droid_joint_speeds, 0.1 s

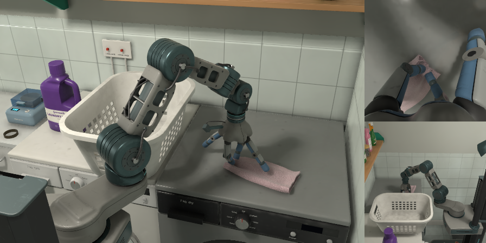R joints 27 10 30 101 0 49 -16, 533 -313 26, 0 0 -100, 94 -34 0, 4, tips 0 -11 158, 120 0 142, 0 12 159, -120 0 142. Torso joints 579. Camera -529 -492 811, 81 28 -51, 31 -95 -3

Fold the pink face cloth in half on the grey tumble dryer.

[0.00, -0.01, 0.03, -0.05, 0.00, 0.02, 0.01, 1.00, 0.000, -0.111, 0.038, 0.022, 0.000, -0.021, 0.000, 0.137, 0.059, -0.026, 0.000, -0.024, 0.000]
